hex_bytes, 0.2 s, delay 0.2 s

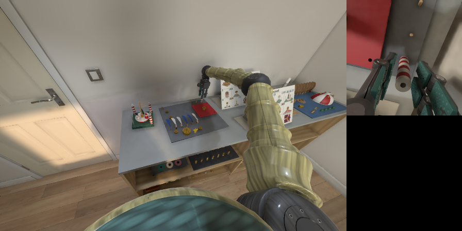R 281 605 953, 1 100 -1, -28 1 96, 36. Base. Head -21 42. Camera 1488, 0 68 74, 100 0 0

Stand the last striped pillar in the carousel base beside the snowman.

80480A804800800800E8A800800800800800
